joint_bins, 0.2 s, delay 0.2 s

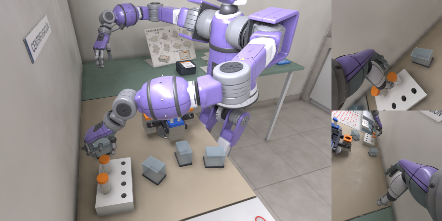R joints 118 89 -108 94 114 -60 -42, 409 -432 252, 0 0 -100, 76 64 0, 81, tips 15 -1 125, 24 95 126, 6 95 125, -10 40 66. L joints 93 25 -96 62 83 -42 9, 629 80 151, -1 0 -100, -85 52 1, 46, tips 15 -16 125, 24 -77 125, 6 -77 125, -10 -41 66. Torso joints 526. Base. Camera 733 610 657, -46 -68 -56, -83 56 0

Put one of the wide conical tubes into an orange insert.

128 128 128 128 128 128 128 216 128 128 128 128 128 128 128 128 128 128 128 128 128 128 128 128 128 128 128 122 128 128 128 128 128 128 128 128 128 128 128 128 128 128 128 128
